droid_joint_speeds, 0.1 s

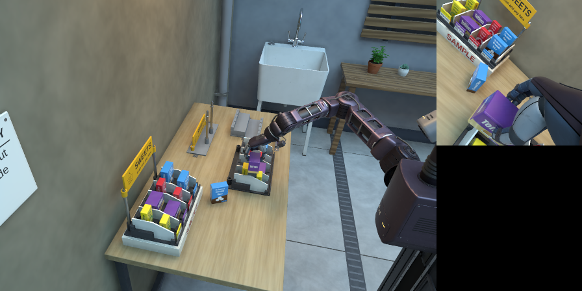R joints 113 61 -116 104 72 -54 48, 548 -259 179, 0 1 -100, 100 5 0, 39, tips 13 12 105, 20 63 105, 5 64 105, -8 34 48, -18 35 43. Torso joints 675. Base. Camera 497 768 965, 16 -80 -58, -97 -22 4

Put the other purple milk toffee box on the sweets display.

[0.12, 0.00, -0.31, -0.85, 0.60, 0.34, -0.96, 0.70, 0.000, 0.000, 0.000, 0.000, 0.000, 0.000, 0.000, 0.000, 0.000, 0.001, 0.009, -0.009, 0.000, 0.000, 0.000, -0.003, 0.000, 0.000, 0.00]
